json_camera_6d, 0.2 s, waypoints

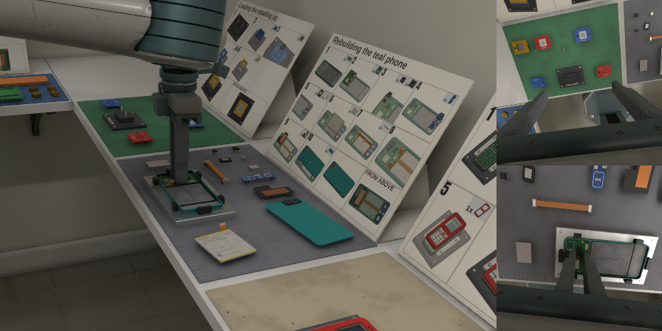R -132 16 1174, -4 93 38, 37 36 -85, 14. L -260 -326 1410, -4 93 38, 39 36 -85, 128. Base. Camera 1314, 4 -93 -38
{"right": {"position": [-0.132, 0.016, 1.174], "rotation": [0.928, -0.105, 0.357, 0.370, 0.364, -0.855], "gripper": 0.014}, "left": {"position": [-0.260, -0.326, 1.410], "rotation": [0.920, -0.109, 0.376, 0.389, 0.363, -0.847], "gripper": 0.128}, "base": [0.000, 0.000, 0.000]}

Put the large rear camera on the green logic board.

{"right": {"position": [-0.128, -0.001, 1.174], "rotation": [0.928, -0.104, 0.358, 0.370, 0.363, -0.855], "gripper": 0.014}, "left": {"position": [-0.260, -0.326, 1.411], "rotation": [0.920, -0.109, 0.376, 0.389, 0.363, -0.846], "gripper": 0.128}, "base": [0.000, 0.000, 0.000]}
